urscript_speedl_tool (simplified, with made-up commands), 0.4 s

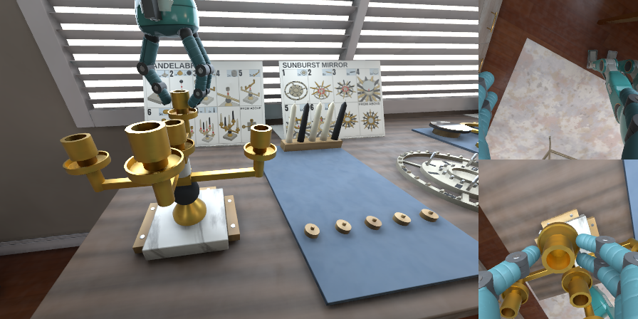R -103 58 323, 0 100 0, 99 0 -17, 37, tips 0 -28 145, 12 26 146, -12 27 147. L -452 -121 -257, 0 100 0, 83 0 56, 126, tips 0 75 145, 12 -74 147, -12 -74 147. Base. Head -34 30. Camera 276, 0 50 87, 100 0 0

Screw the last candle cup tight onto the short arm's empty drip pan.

right: speedl(in_tool([0.000, 0.000, 0.000, 0.00, 0.00, 0.57]), a=5)
right: rq_move(234)
right: set_thumb([0.000, 0.023, -0.005])
right: set_index([0.000, -0.018, -0.002])
right: set_middle([0.000, -0.018, -0.004])
left: speedl(in_tool([0.000, 0.000, 0.000, 0.00, 0.00, 0.00]), a=5)
left: rq_move(0)
left: set_thumb([0.000, 0.000, 0.000])
left: set_index([0.000, 0.000, 0.000])
left: set_middle([0.000, 0.000, 0.000])
set_base([0.000, 0.000, 0.000])
set_head([0.00, 0.00])
